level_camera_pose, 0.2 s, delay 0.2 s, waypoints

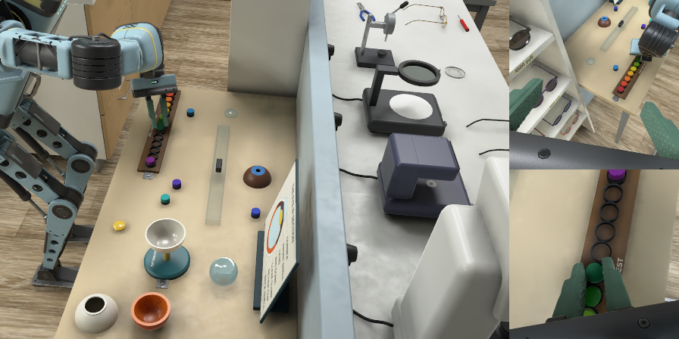R -186 882 1135, 18 84 -52, -94 0 -34, 19. L -213 580 1514, 46 58 -67, -89 27 -37, 110. Base. Camera 1781, 5 67 74, 100 -7 0
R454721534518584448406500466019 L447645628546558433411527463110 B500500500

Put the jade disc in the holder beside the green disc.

R454722534519584448406500466036
